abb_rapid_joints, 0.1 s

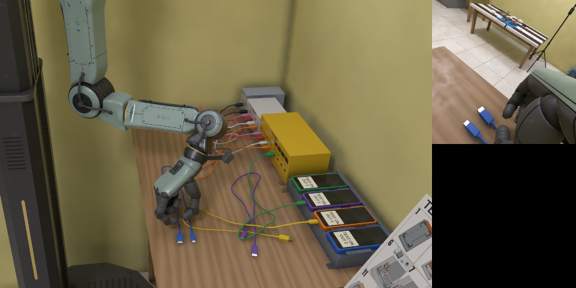R joints 30 -7 100 -35 -109 131, 275 -263 28, 8 -20 -98, -96 -29 -2, 5, tips 22 39 129, 24 73 131, 8 53 89, -13 49 80. Torso joints 761. Base. Camera 127 -1262 830, 20 85 -49, 98 -20 5
MoveAbsJ [29.5,-6.9,100.4,-35.1,-109.1,130.8], vmax, fine, tool0;
g_MoveTo 4.8;
Set_thumb [22.4,39.0,128.7];
Set_index [23.9,73.2,130.6];
Set_middle [8.2,52.6,89.5];
Set_ring [-13.4,48.6,80.0];
Set_torso [760.7];
Set_base [0.0,0.0,0.0];

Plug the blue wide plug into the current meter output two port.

MoveAbsJ [29.8,-7.0,100.2,-34.9,-108.4,130.6], vmax, fine, tool0;
Set_thumb [22.4,38.4,128.7];
Set_index [23.9,74.1,130.6];
Set_middle [8.2,52.8,89.2];
Set_ring [-13.4,48.5,79.6];
Set_base [0.1,0.0,0.0];
